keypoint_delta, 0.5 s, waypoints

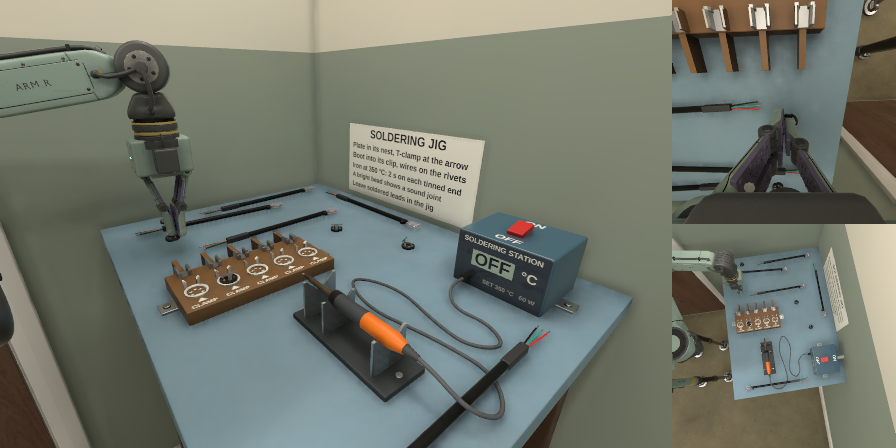R -279 228 550, 0 100 0, -81 0 -59, 1. Base. Camera 283, 0 38 92, 100 0 0

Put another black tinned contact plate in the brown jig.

R580478471499500487500500510 B500500500
